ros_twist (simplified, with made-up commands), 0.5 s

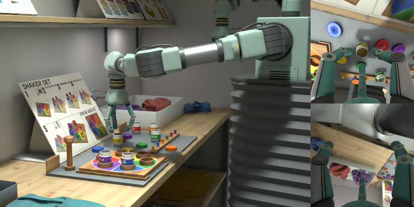R 408 -325 306, 0 0 -100, 0 100 0, 142, tips 0 -82 147, 71 41 147, -71 41 147. L 578 266 80, 0 0 -100, 80 -61 0, 51, tips 0 34 146, 29 -17 146, -29 -17 146. Base. Camera -368 1642 447, 49 -86 -16, -87 -50 0

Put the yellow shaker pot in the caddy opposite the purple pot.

right_twist: {linear: {x: 0.000, y: 0.000, z: 0.000}, angular: {x: 0.00, y: 0.00, z: 0.00}}
right_gripper: {position: 0.142}
right_thumb: {thumb_x: 0.000, thumb_y: 0.000, thumb_z: 0.000}
right_index: {index_x: 0.000, index_y: 0.000, index_z: 0.000}
right_middle: {middle_x: 0.000, middle_y: 0.000, middle_z: 0.000}
left_twist: {linear: {x: 0.001, y: 0.002, z: -0.029}, angular: {x: 0.00, y: 0.00, z: 0.00}}
left_gripper: {position: 0.052}
left_thumb: {thumb_x: 0.000, thumb_y: 0.000, thumb_z: 0.000}
left_index: {index_x: 0.000, index_y: 0.000, index_z: 0.000}
left_middle: {middle_x: 0.000, middle_y: 0.000, middle_z: 0.000}
cmd_vel: {linear: {x: 0.000, y: 0.000}, angular: {z: 0.000}}
